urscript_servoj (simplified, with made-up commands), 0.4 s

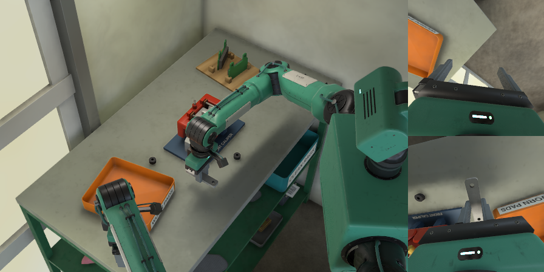R joints 43 56 -54 120 66 -98 87, 473 -286 77, 0 0 -100, 53 85 -1, 25. L joints 81 18 -77 81 80 -99 61, 653 46 202, 0 0 -100, 0 100 0, 110. Torso joints 674. Base. Camera 403 741 1415, 4 -67 -74, -100 -6 0
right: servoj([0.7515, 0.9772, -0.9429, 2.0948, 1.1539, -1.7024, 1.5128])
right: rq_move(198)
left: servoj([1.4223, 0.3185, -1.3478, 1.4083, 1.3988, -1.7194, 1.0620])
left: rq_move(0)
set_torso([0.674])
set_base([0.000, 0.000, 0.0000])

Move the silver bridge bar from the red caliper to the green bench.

right: servoj([0.6756, 0.9242, -0.9985, 2.0303, 1.0407, -1.6171, 1.5051])
right: rq_move(253)
set_base([0.000, 0.000, -0.0004])
